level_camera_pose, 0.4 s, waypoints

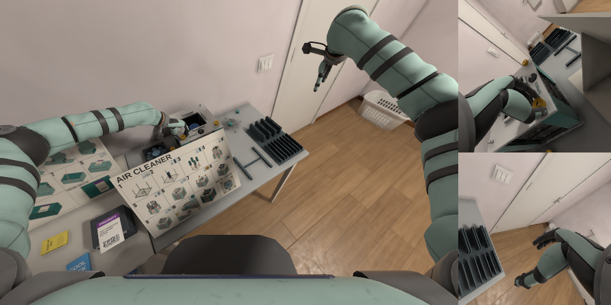R 322 299 542, 0 100 -3, 54 3 84, 69, tips 12 -2 104, 18 80 105, 3 80 105. L -208 518 482, 0 100 0, -75 0 -66, 15, tips 16 -26 104, 17 -56 105, 3 -51 104. Base. Head 0 52. Camera 706, 0 79 61, 100 0 0
R580575385500600497554503584069t500500500i500500500m500500500 L448629371500600500425500434015t500500500i500500500m500500500 B500500500 E500500

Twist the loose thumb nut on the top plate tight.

R581575385500600497554503584069i500501500m500501500 L449629370500600500423500436000t497473488i500517494m501508496 E500499
